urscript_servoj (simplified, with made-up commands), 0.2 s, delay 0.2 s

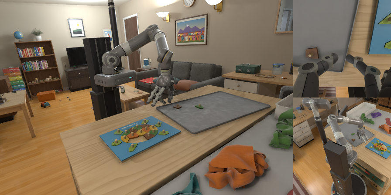R joints -65 62 -74 117 48 76 38, 529 74 97, 0 0 -100, -23 -97 0, 19, tips 0 -23 176, 30 124 157, 0 20 178, -30 124 157. Torso joints 791. Base. Camera 1177 -728 476, -68 66 -32, 71 70 -8
servoj([-1.1331, 1.0846, -1.2986, 2.0421, 0.8459, 1.3321, 0.6686])
rq_move(223)
set_thumb([0.000, -0.023, 0.176])
set_index([0.030, 0.124, 0.157])
set_middle([0.000, 0.020, 0.178])
set_ring([-0.030, 0.124, 0.157])
set_torso([0.791])
set_base([0.000, 0.000, 0.0000])

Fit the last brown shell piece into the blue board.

servoj([-1.3336, 1.1983, -1.3330, 1.9719, 0.8849, 1.4458, 1.0986])
rq_move(224)
set_thumb([0.000, -0.022, 0.176])
set_index([0.030, 0.124, 0.158])
set_middle([0.000, 0.019, 0.178])
set_torso([0.792])
